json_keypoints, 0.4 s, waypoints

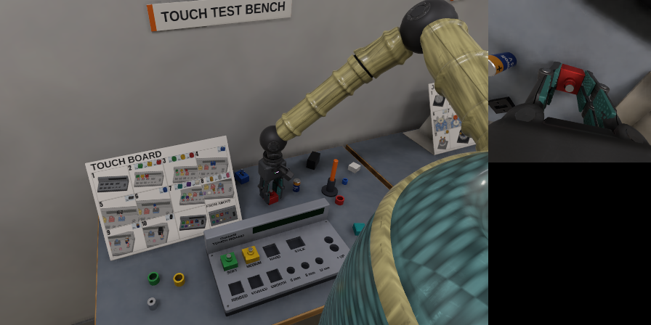R 723 -194 35, 0 -1 -100, 1 100 -1, 39. Base. Camera 48 269 799, 70 -37 -61, -48 -88 -1
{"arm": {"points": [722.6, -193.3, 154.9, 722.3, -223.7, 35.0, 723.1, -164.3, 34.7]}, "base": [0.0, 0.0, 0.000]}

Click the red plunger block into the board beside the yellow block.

{"arm": {"points": [721.5, -192.9, 176.2, 721.3, -218.5, 56.4, 722.0, -169.0, 56.1]}, "base": [-0.1, 0.0, 0.000]}
